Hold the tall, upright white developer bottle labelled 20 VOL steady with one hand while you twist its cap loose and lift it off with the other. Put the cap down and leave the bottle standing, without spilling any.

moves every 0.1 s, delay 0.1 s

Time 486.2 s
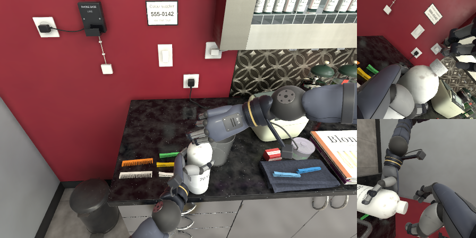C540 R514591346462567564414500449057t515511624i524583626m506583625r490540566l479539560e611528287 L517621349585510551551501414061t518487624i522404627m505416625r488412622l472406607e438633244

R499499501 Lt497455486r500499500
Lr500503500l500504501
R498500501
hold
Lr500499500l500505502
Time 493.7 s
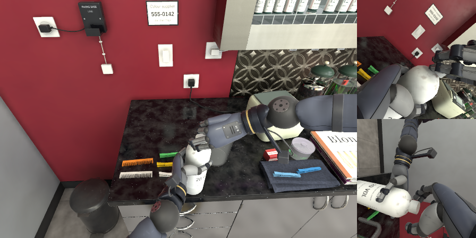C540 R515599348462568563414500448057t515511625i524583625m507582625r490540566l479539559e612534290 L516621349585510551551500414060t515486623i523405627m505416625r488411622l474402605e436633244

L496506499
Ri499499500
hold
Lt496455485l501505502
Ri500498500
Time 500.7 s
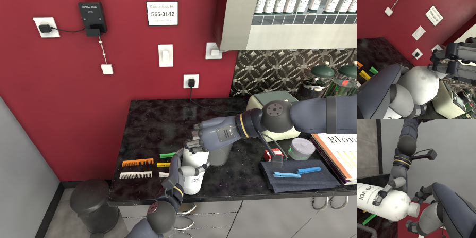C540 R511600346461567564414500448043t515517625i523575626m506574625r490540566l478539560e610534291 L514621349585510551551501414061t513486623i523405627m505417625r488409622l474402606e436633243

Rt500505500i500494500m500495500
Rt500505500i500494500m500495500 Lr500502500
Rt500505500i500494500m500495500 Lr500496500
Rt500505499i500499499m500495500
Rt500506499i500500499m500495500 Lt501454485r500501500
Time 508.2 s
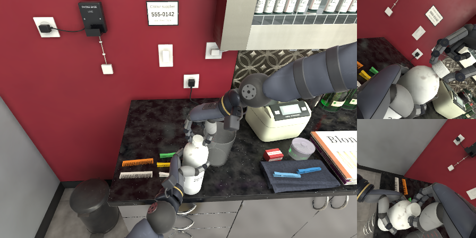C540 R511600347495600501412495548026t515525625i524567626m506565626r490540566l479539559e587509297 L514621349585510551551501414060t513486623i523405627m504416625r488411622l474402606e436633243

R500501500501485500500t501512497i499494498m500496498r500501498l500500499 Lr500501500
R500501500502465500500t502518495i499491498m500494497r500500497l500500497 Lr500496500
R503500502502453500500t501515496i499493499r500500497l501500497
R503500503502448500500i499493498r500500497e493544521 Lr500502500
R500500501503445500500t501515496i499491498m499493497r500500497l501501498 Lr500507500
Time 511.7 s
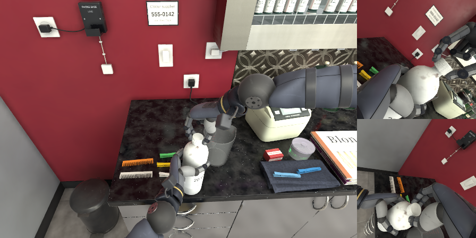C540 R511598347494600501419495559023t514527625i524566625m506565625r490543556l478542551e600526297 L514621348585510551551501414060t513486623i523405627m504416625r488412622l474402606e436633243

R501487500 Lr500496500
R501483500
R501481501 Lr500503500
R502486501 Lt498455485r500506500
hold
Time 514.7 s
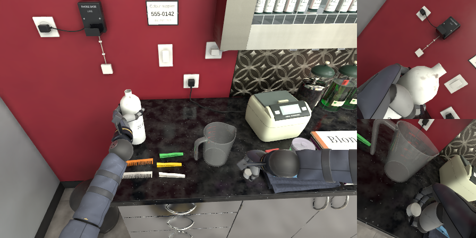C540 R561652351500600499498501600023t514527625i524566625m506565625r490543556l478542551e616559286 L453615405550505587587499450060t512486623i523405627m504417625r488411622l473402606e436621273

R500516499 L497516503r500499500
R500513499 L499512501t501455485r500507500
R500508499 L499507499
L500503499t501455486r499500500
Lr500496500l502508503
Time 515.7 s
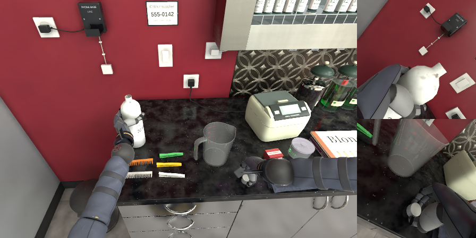C540 R561658352500600500498500600023t514527625i524566625m506565625r490543556l478542551e614563288 L452621407549506587587498451080t505494624i524395624m504403626r487399622l473397603e440621274

Lt491525493i501489496m500480496r499488498l500494496
Lt497520492i499496498m500486498r500491498l498495496
Lt500508497l498497498
Lt501499501i498501500r500497499
Lt501497501
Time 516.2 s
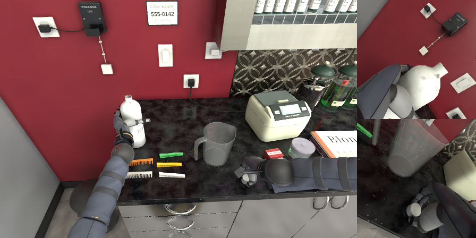C540 R561658352500600499498501600023t514527625i524566625m506565625r490543556l478542551e614563288 L452621406549506587587498451096t498519618i523385620m504383623r487386619l471392600e440621274

Lt501496502l499499499
Li499500500
Li499501501
hold
Rt502518495 Li500499500
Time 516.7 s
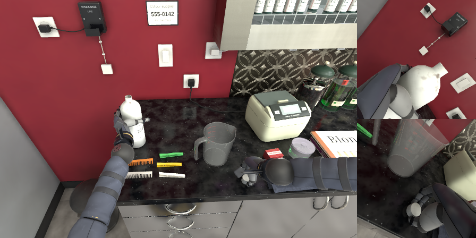C540 R561658352500600499498501600023t514527625i524566625m506565625r490543556l478542551e614563288 L452621406549506587587498451096t499515620i522386620m504383623r487385618l471394601e440621274

Rt501509498i499496499m500496499 L498500496i500499500
Rt500499500i500501500m500501500 L495499490
R500500499t500498500i500502500m500502500 L491498485
Rt500497500i500503500m500503500 L488496480501500500500
Rt500497500i500503500m500504500 L487495476
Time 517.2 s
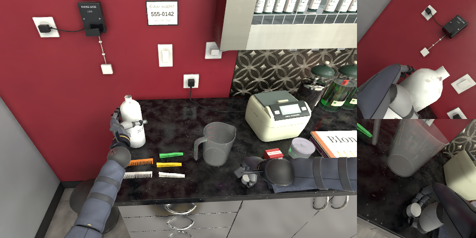C540 R561658351500600499498501600028t514525625i524568625m506566626r490543556l478542551e614563288 L449621402549506587587498451096t499515620i522385620m504383623r487385618l471394601e437623271

R500499500t500493500i500508500m500509500r500499502l500499502 L486494474e474509477
R500495500t501486500i500515500m500516500r500497504l501498503 L485493474e472506477
R500488500t501486500m500515500r500498506l501498505 L486492474e475505478
R500480499i500508500r500499505l500500504 L487491476
R500474497r500500504l500500502 L488491478
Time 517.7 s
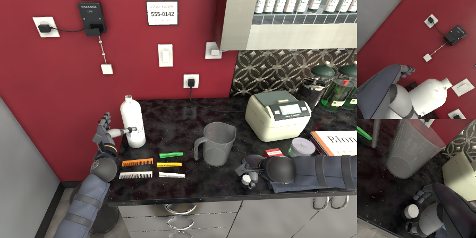C540 R561653351500600500498500600060t515509625i524584625m506585626r490540562l479540556e616560286 L441617386548506587587499452096t499515620i522385620m504383623r487385618l471394601e422628256

R500469496l500500502 L490490481
R500466494r500500502 L491490484
R499467491r500500502l500500502 L492490486
R499469489 L492491488
R499473488m501500500e508487489 L495494492
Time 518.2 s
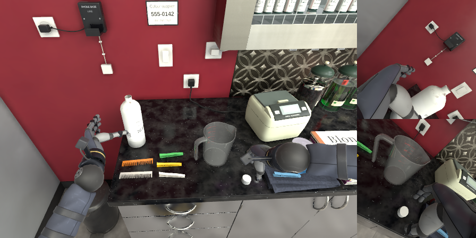C540 R561637348500600500498500600062t515508625i524585626m506586626r490540565l478540558e620554282 L437612378549506587587499451096t499515620i522385620m504383623r487385618l471394601e416628250

R499476488l501499501 L498497496e493498498
R499481489 Le494500500
R500484489
R499488493
R500495497
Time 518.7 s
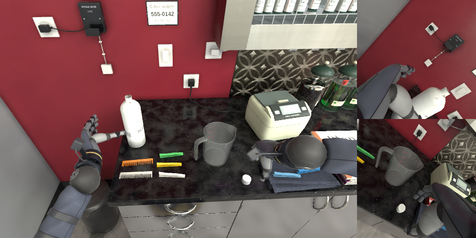C540 R560626342500600500498500600062t515508625i524585626m507586626r490540566l479539560e624549275 L436611377549506587587499451096t499515620i522385620m504383623r487385618l471394601e412627249

hold
hold
hold
hold
hold
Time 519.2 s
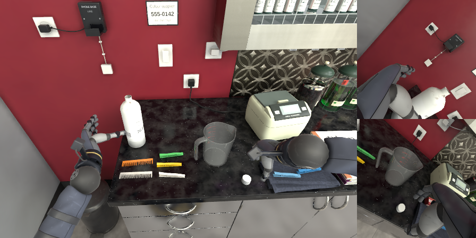C540 R560625342500600499498501600062t515508625i524585626m507586626r490540566l479539560e624549275 L436611377549506587587499451096t499515620i522385620m504383623r487385618l471394601e412627249

hold
hold
hold
hold
hold
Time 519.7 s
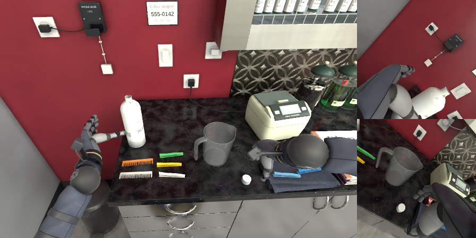C540 R560625342500600499498501600062t515508625i524585626m507586626r490540566l479539560e624549275 L436611377549506587587499451096t499515620i522385620m504383623r487385618l471393601e412627249

done
